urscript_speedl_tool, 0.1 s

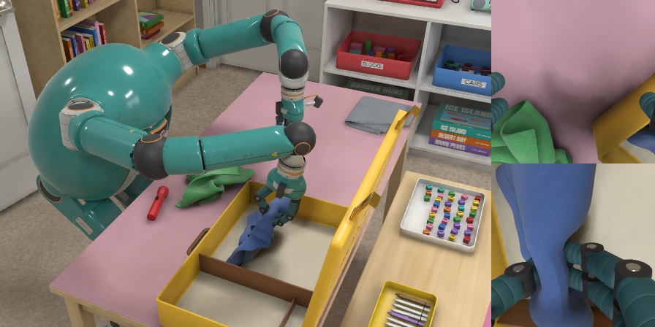R 60 875 1017, -17 98 7, 89 18 -41, 6, tips 0 -27 144, 12 -4 144, -12 -4 144. L 107 838 1273, 0 100 0, 27 0 -96, 109, tips 0 64 145, 12 -62 147, -12 -62 147. Base. Camera 978, -1 58 82, 100 1 0

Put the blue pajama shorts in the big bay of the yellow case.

speedl(in_tool([0.000, 0.072, 0.046, -0.12, -0.03, -0.03]), a=5) # right
rq_move(255) # right
set_thumb([0.000, 0.000, 0.000]) # right
set_index([0.000, 0.000, 0.000]) # right
set_middle([0.000, 0.000, 0.000]) # right
speedl(in_tool([0.000, 0.000, 0.000, 0.00, 0.00, 0.00]), a=5) # left
rq_move(33) # left
set_thumb([0.000, 0.000, 0.000]) # left
set_index([0.000, 0.000, 0.000]) # left
set_middle([0.000, 0.000, 0.000]) # left
set_base([0.000, 0.000, 0.00])
